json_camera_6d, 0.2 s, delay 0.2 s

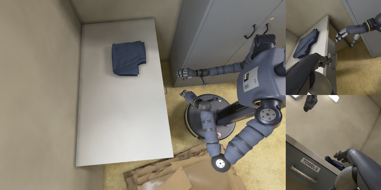R 319 -148 1368, -85 27 45, -51 -23 -83, 96, tips 15 -13 123, 21 106 124, 4 107 125, -13 107 122, -28 105 102. L 335 35 1171, -3 31 95, 41 87 -28, 96, tips 15 12 123, 21 -106 124, 4 -106 125, -12 -107 122, -28 -104 102. Base. Camera 2025, -2 -33 -94
{"right": {"position": [0.319, -0.148, 1.368], "rotation": [0.123, 0.935, -0.331, -0.506, -0.228, -0.832], "gripper": 0.096, "thumb": [0.015, -0.013, 0.123], "index": [0.021, 0.106, 0.124], "middle": [0.004, 0.107, 0.125], "ring": [-0.013, 0.107, 0.122], "little": [-0.028, 0.105, 0.102]}, "left": {"position": [0.335, 0.035, 1.171], "rotation": [0.913, -0.377, 0.155, 0.406, 0.871, -0.275], "gripper": 0.096, "thumb": [0.015, 0.012, 0.123], "index": [0.021, -0.106, 0.124], "middle": [0.004, -0.106, 0.125], "ring": [-0.012, -0.107, 0.122], "little": [-0.028, -0.104, 0.102]}, "base": [0.000, 0.000, 0.000]}

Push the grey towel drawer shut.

{"right": {"position": [0.349, -0.154, 1.357], "rotation": [0.123, 0.933, -0.337, -0.515, -0.230, -0.826], "gripper": 0.096, "thumb": [0.015, -0.014, 0.123], "index": [0.021, 0.107, 0.124], "middle": [0.004, 0.107, 0.125], "ring": [-0.013, 0.107, 0.122], "little": [-0.028, 0.105, 0.102]}, "left": {"position": [0.335, 0.035, 1.171], "rotation": [0.913, -0.377, 0.155, 0.406, 0.871, -0.275], "gripper": 0.096, "thumb": [0.015, 0.012, 0.123], "index": [0.021, -0.106, 0.124], "middle": [0.004, -0.106, 0.125], "ring": [-0.012, -0.107, 0.122], "little": [-0.028, -0.104, 0.102]}, "base": [0.000, 0.000, 0.000]}
